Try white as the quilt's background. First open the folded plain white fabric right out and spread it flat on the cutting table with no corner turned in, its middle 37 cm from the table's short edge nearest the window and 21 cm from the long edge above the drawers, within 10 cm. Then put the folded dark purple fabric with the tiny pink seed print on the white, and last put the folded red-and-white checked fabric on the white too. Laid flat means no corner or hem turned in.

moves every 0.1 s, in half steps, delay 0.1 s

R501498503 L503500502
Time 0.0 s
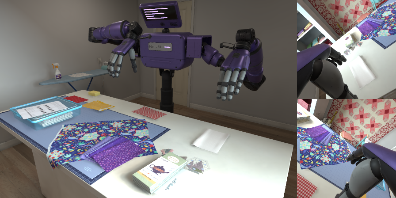C518 R456568616500600500438500421168t526482716i537682718m507683719r478684713l451681680e385503722 L610582530501600500561500579168t526519716i537318718m507317719r478316713l451319680e696588620

L501498503i499500500m500503500
Li497500500m500534497r500518502l500504502
Li493500500m501577474r501572489l503539511
Li492500499m503593433r503602448l510593492
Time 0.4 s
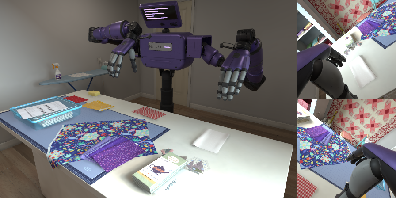C518 R456568616500600500438500421168t526482716i537682718m507683719r478684713l451681680e384503722 L610582530501600500561499579163t526518716i535318718m507341718r478329714l451323682e696588620

Li493500499m503564426r504584408l513604443
Lm503525449r503536421l508563421
Lr501506460l502516440
Lm500501490l500499479
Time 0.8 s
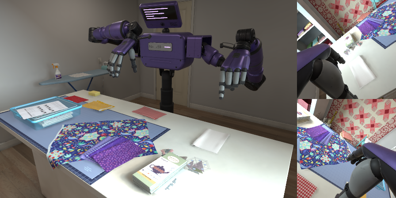C518 R456568616500600500438500421168t526482716i537682718m507683719r478684713l451681680e384503722 L610582530501600500561499579119t526519716i526323719m511423638r482430621l463434620e696587620

Lm500500493r501500497l500498493
Lt500499500i500501500l501498495
L497502498500510500500t500491501i500510500
L490512489500524500500t500485501i500511500
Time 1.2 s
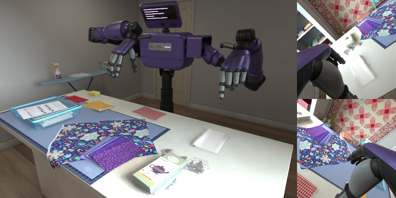C518 R456568616500600500438500421168t526482716i537682718m507683719r478684713l451681680e384503722 L610582530501600500562499579116t527517716i526327720m511424631r483430616l462432606e696588620

L487518480499534502500t500484501
L486522477499536502500t500487500i500509499
L488520478499536502500t500487500i500511500
L487518480498536503500t500487500i500512500
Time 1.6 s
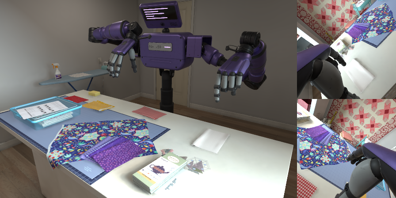C518 R456568616500600500438500421168t526482716i537682718m507683719r478684713l451681680e384503722 L607586525502600501580498560090t527498718i526340719m511424630r483430616l463431605e695585617

L487518480497534505500t500487500i500513500
L487520480498534503500t500488500i500512500
L487520480498534503500t500489500i500512500
L487520480498534503500t500490500i500512500
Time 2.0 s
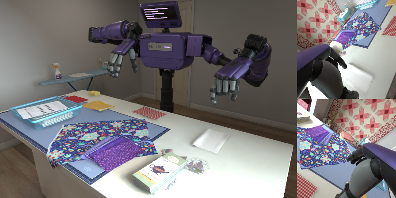C518 R456568616500600500438500421168t526482716i537682718m507683719r478684713l451681680e384503722 L604591520502600502594498535065t527482718i526357719m511424630r483430616l463431605e694578613

L489520481497534505500t500490500i500512500
L490520479497534505500t500491500i500512500e461480458
L490520479497532505500t500491500i500511500e455488459
L490518482495530504500t500491500i500505500e443502456
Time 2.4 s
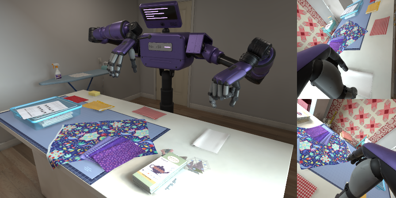C518 R456568616500600500438500421168t526482716i537682718m507683719r478684713l451681680e384503722 L600595515502600502600498507045t527469718i527372720m511424630r483430616l463431605e690571606

L488516482495530504500t500491500i500504500e431512452
L486518481496530502500t500497499i500507499m500500498r500500499l501500499e421510446
L487520480497532501500t499499500i499502500m500500499r499500500e415504444
L485520479497534501500t500493499i500505499r500500499e406502443
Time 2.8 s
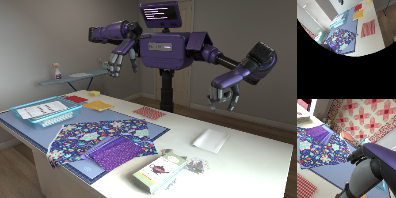C518 R456568616500600500438500421168t526482716i537682718m507683719r478684713l451681680e384503722 L597599510500600501598501483033t527461717i527379719m511424629r483430615l463431604e680571598

L484518480497534501500t500497500i500498500m500500501r500500501e403498444
L485520483498536499500i500499500e407486449
L485526483497534498500t500502501e416474453
L480534482497528498500m500500501e425470458
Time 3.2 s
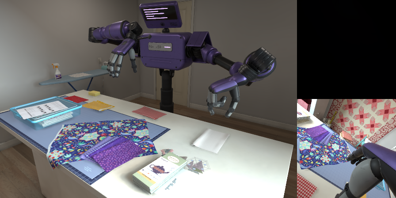C518 R456568616500600500438500421168t526482716i537682718m507683719r478684713l451681680e384503722 L594604505498600502590502456031t527458717i527378719m511424629r483430616l463431604e666569589

L478552483497518498500i499500500e436476466
L472576484497508498500e443498477
L475578486
L488546497
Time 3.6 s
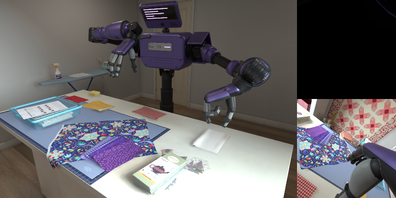C518 R456568616500600500438500421168t526482716i537682718m507683719r478684713l451681680e384503722 L588617501500600502583502444032t526459718i526378719m511424630r483430616l463431604e657565583

L498510503
hold
hold
hold
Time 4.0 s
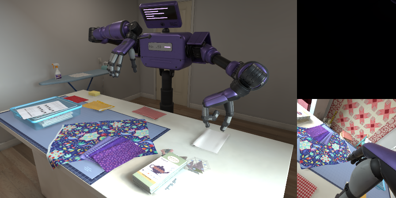C518 R456567617500600500438500421168t526482716i537682718m507683719r478684713l451681680e384503722 L587620500500600501584500445032t526459718i526378719m511424630r483430616l463431604e656566584

L500534500
L499560502499498502500
L501564503
L502546501
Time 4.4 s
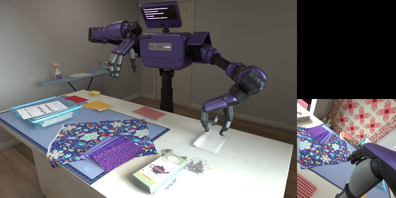C518 R456568616500600500438500421168t526482716i537682718m507683719r478684713l451681680e384503722 L587629500500600500584500446032t526459718i526378719m511424630r483430616l463431604e657569585

L501520503
hold
R502498504 L502496504
hold
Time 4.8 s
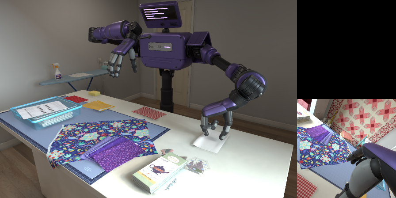C518 R456568616500600500438500421168t526482716i537682718m507683719r478684713l451681680e384503722 L587633500499600500584501446032t526459718i526378719m511424630r483430616l463431604e656572585

hold
hold
L504498505
hold
hold
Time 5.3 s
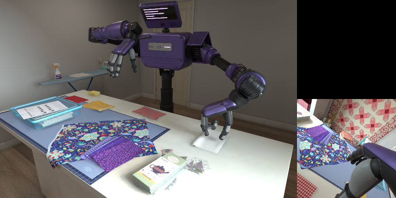C518 R456568616500600500438500421168t526482716i537682718m507683719r478684713l451681680e384503722 L587633500499600500584500446032t526459718i526378719m511424630r483430616l463431604e657571585

hold
hold
L501502506
L501504506
L502506504
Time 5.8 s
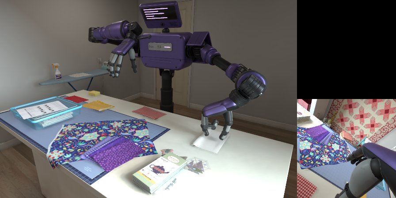C518 R456568616500600500438500421168t526482716i537682718m507683719r478684713l451681680e384503722 L587634500499600500584501446032t526459718i526378719m511424630r483430616l463431604e657572585

L502506501
L501506503
L502506504
L502504504
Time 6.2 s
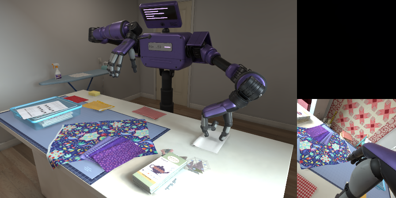C518 R456568616500600500438500421168t526482716i537682718m507683719r478684713l451681680e384503722 L587635500499600500584501446032t526459718i526378719m511424630r483430616l463431604e657572586

L502504504
L502506504
L502506504
L502506504
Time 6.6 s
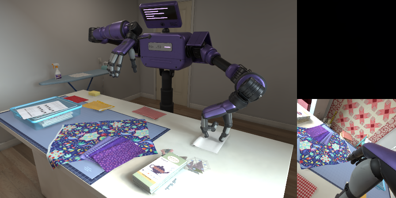C518 R456568616500600500438500421168t526482716i537682718m507683719r478684713l451681680e384503722 L587637500499600500584501446032t526459718i526378719m511424630r483430616l463431604e657573586

L502506504
L502506504
L501506503
R501498503 L502498504
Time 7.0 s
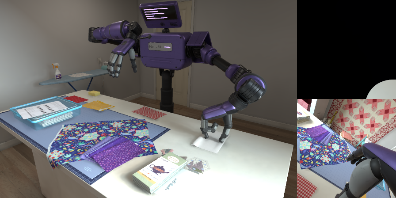C518 R456568617500600500438500421168t526482716i537682718m507683719r478684713l451681680e384503722 L587638500499600500584500446032t526459718i526378719m511424630r483430616l463431604e657573586

hold
hold
hold
hold
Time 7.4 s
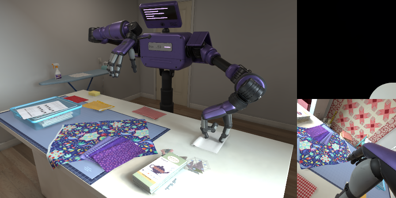C518 R456568617500600500438500421168t526482716i537682718m507683719r478684713l451681680e384503722 L587638500500600500584500446032t526459718i526378719m511424630r483430616l463431604e657573586

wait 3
L502500501
hold
L502502504
hold
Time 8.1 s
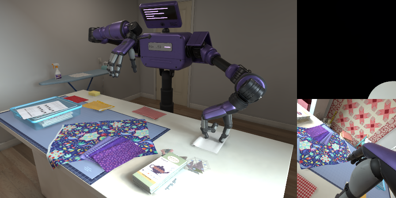C518 R456568617500600500438500421168t526482716i537682718m507683719r478684713l451681680e384503722 L587638500499600500584501446031t526459718i526378719m511424630r483430616l463431604e657573586

L502502504
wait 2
Lt500494500i500504500
hold
Li500505500
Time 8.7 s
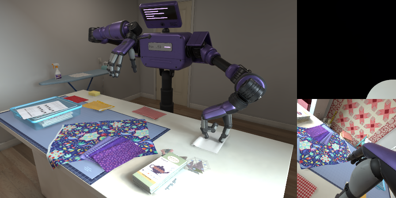C518 R456568617500600500438500421168t526482716i537682718m507683719r478684713l451681680e384503722 L587638500500600500584500446028t526456718i527379719m511424630r483430616l463431604e657573586

Lt500495500i500505500
L501504503t500495500i500505500
Li500505500
Lt500495500i500505500
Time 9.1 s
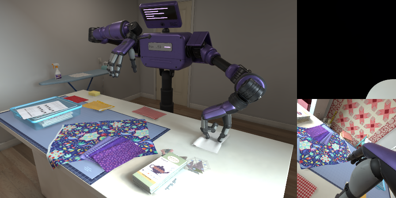C518 R456568617500600500438500421168t526482716i537682718m507683719r478684713l451681680e384503722 L587638500500600500584500446020t526451718i527384720m511424630r483430616l463431604e657573586

Lt500495500i500506500
Lt500495500i500506500
L502502504t500495500i500506500
Lt500495500i500506500
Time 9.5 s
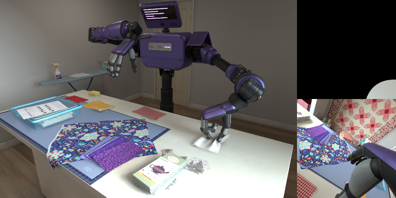C518 R456568617500600500438500421168t526482716i537682718m507683719r478684713l451681680e384503722 L587638500500600500584500446012t526445718i527390720m511424630r483430616l463431604e657573586

Lt500495500i500507500
Lt500495500i501507500
Lt500495500i501507500
Lt500494499i501508499
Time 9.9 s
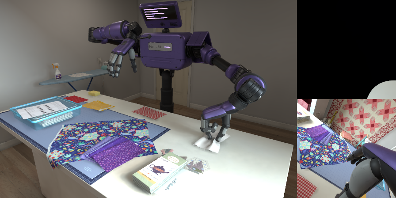C518 R456568617500600500438500421168t526482716i537682718m507683719r478684713l451681680e384503722 L587638500499600500584500446004t526440718i528397721m511424630r483430616l463431604e657573586

Lt500493499i501509499
Lt500493499i500504499
hold
Lt500495500
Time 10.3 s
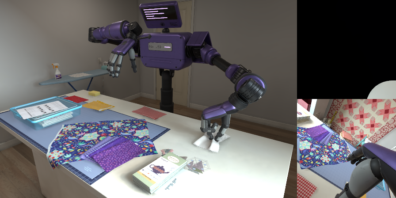C518 R456568617500600500438500421168t526482716i537682718m507683719r478684713l451681680e384503722 L587638500499600500584500446000t526435718i528403720m511424630r483430616l463431604e657573586

Lt500495500
Lt500494500
Lt500494500
L502500504t500493499
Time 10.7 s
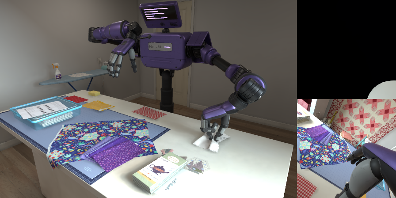C518 R456568617500600500438500421168t526482716i537682718m507683719r478684713l451681680e384503722 L587638500499600500584500446000t526431718i528402720m511424630r483430616l463431604e657573586

Li500503499
Lt501486495i502515495m500500497r500499497l500500498
Lt503476491i505526491m500501494r500500495l500500495
Lt504469487i506532487r500500495l501499495
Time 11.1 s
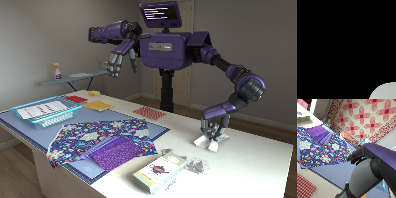C518 R456568617500600500438500421168t526482716i537682718m507683719r478684713l451681680e384503722 L587638500499600500584500446000t526428718i528402720m511424628r483430614l463431603e657573586

Lm500500494r500500495l501499496
Lm500500494r500499495l501499496
Lm500500494r500499495l501499496
Lm500500495r499499495l501499496
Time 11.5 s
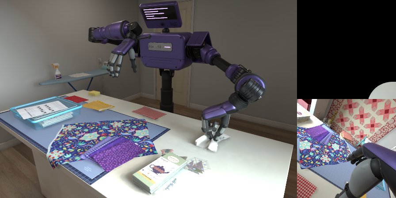C518 R456568617500600500438500421168t526482716i537682718m507683719r478684713l451681680e384503722 L587638500499600500584500446000t528429718i530403720m511424620r483430607l463430596e657573586

Lm500500495r499499495l500499496
Lm500500495r499499495l500499496
Lm500499495r500499496l500499496
Lr500498497l500499497
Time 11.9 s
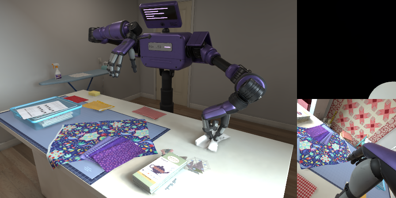C518 R456568617500600500438500421168t526482716i537682718m507683719r478684713l451681680e384503722 L587638500499600500584501446000t528429718i530403720m511424614r483429601l462428591e657573586

L501498503m500498497l500499498
L499488504m500498498r499497499
L498476506r499497499l500499500
L498470506
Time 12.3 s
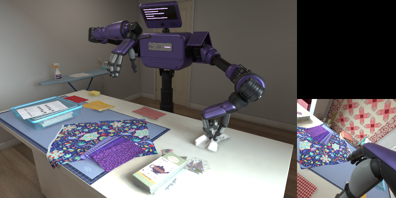C518 R456568616500600500438500421168t526482716i537682718m507683719r478684713l451681680e384503722 L587636500499600500584500446000t528429718i530403720m511422610r483426599l461427589e657573586

L498470506
L498470506r500499499
L498470503
L498470503
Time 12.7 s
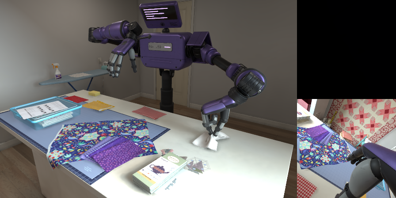C518 R456568616500600500438500421168t526482716i537682718m507683719r478684713l451681680e384503722 L586630501500600500584500446000t528429718i530403720m511421610r482425598l461427589e658571586

L498472506502502501500
L497472508
L497476505
L499486504
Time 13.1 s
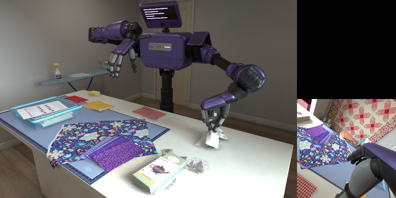C518 R456568617500600500438500421168t526482716i537682718m507683719r478684713l451681680e384503722 L585624501499600500583501445000t528429718i530403720m511421610r482424598l461426589e657570585

L502496504
hold
hold
hold
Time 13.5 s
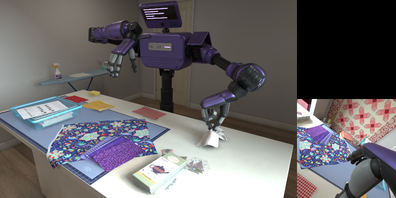C518 R456568616500600500438500421168t526482716i537682718m507683719r478684713l451681680e384503722 L585623501499600500583501445000t528429718i530403720m511421610r482424598l461426589e657569585

hold
L499470504
L499442504
L498424506
L497428508e460468477
